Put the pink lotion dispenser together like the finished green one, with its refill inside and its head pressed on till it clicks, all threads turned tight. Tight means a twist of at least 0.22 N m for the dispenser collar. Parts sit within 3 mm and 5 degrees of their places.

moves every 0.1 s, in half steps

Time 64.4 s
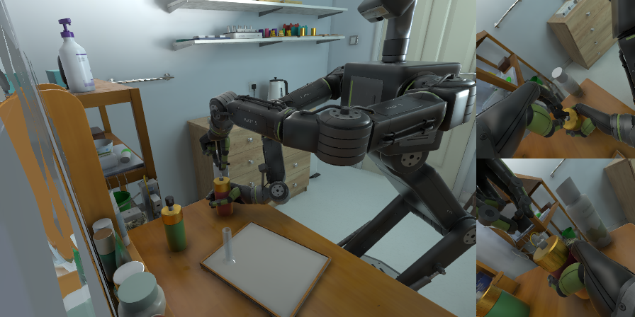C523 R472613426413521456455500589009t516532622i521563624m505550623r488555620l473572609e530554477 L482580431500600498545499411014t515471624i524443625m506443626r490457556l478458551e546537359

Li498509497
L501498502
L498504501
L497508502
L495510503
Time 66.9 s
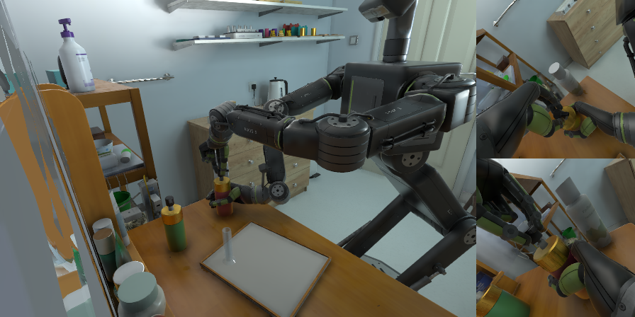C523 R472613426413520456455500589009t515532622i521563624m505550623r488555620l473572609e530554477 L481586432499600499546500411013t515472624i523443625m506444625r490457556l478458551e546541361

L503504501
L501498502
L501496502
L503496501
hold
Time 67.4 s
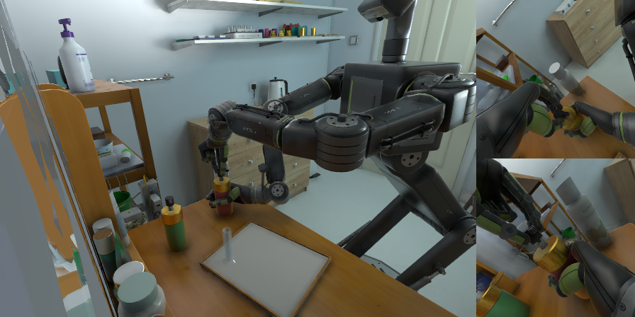C523 R472613426413521456455500589009t515532622i521563624m505550623r488555620l473572609e530554477 L480585431500600499545499411013t515471624i523443626m506443626r490457556l478458551e546541361

hold
Rt501516496i500495499r501497499l501498500 Lt502478493i498510496m499511495
Rt500505499i500498500m500499500r500499500l500499500 L502494503t501492498i499503498m500504498
Rt500499500i500501500m500501500r500501500l500501500 L502480503t500501500i500499500m500499500
R504498502t500498500i500503500m500504500r500503500l500503500 L501464502t500503500i500497500m500497500
Rt500497500i500505500m500506500r500504500l500505500 L504448502t500505499i500495500m500495499
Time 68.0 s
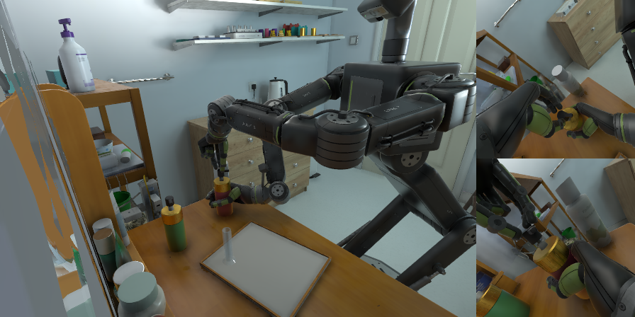C523 R473613426413521456455500589016t516527622i521566624m505552623r488557620l473574609e530554477 L480581431500600499545499411018t515474624i523441625m506441626r490457556l478458551e546539360

R507498505t499483501i500519501m500527502r499523501l499517500 L507446500t500514500i500482500m500481500r500502504l501502502
R518496511t500468501i500533500m500539502r500529502l500525496 L515448498t500519500i500480500m500476500l501503503
R533498518t500459498i500535499m500543501r500539502l500523493 L525450495t500513500i500481500r500502507l500502505e508470482
R549498525t500475499i500520499m500529500 L539452491r500500504
R558496529m499517499r500516499l500507496 L545456490r500500502l500501503
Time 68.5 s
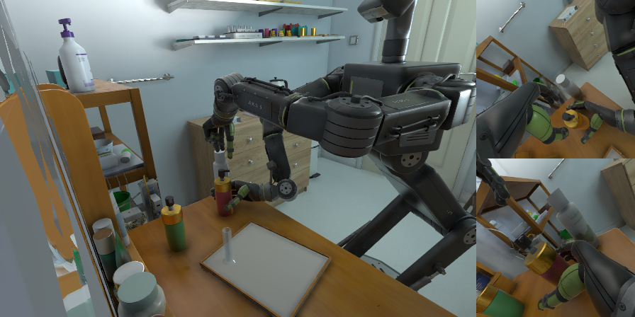C523 R481613430413521456455500589096t515487623i521604624m505602626r487601623l473600605e529553479 L487568430499600499545499411059t515491624i524417626m506416626r490459562l478461556e547532356

R562494531i500502500r500508499 L543462491r500500502l500500502
R560494532r500505499l499504498 L534470492
R560482532 L520482495l501500502
R560470532 Lr500500502
R550466527e493474504
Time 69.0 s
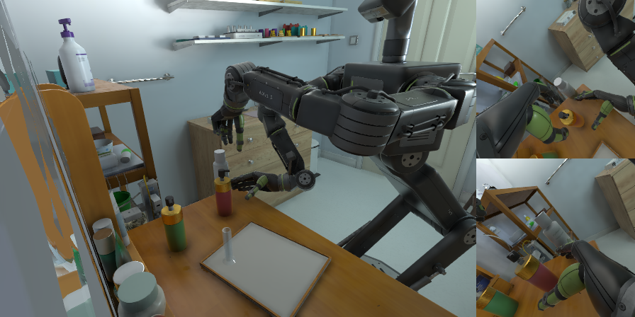C523 R497608438413521456455500589096t515487623i522606624m504606625r487607622l472604602e527551484 L493562428500600499545499411060t515491624i524416626m506416626r490459565l479462559e550529351

R538470518e498456473
R521480509e502460467 Lr500501501
hold
hold
hold
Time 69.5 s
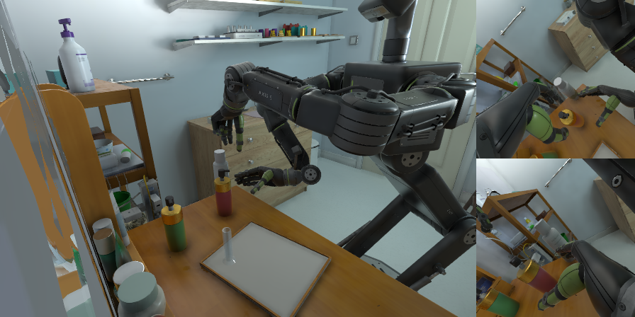C523 R500605440413521456455500589096t515487623i522606624m504606625r487607622l472604602e527545480 L493563428500600499545499411060t515491624i524416626m506416626r491460566l479462559e550529352

L502498503
hold
hold
hold
hold
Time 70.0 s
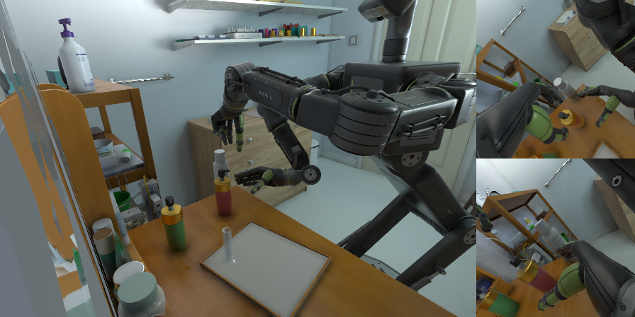C523 R500605440413521456455500589096t515487623i522606624m504606625r487607622l472604602e527545480 L493563428500600499545499411060t515491624i524416626m506416626r491460566l479462559e550529352

hold
hold
hold
hold
hold
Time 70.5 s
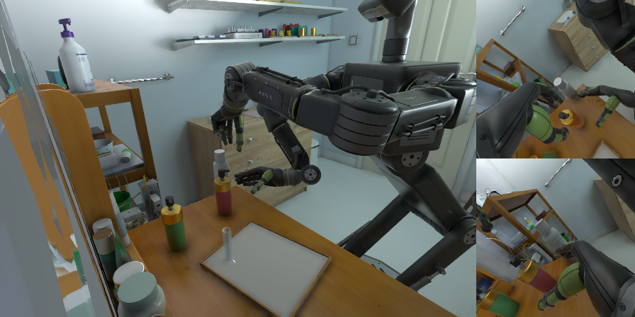C523 R500605440413521456455500589096t515487623i522606624m504606625r487607622l472604602e527545480 L493563428500600499545499411060t515491624i524416626m506416626r491460566l479462559e550529352

done
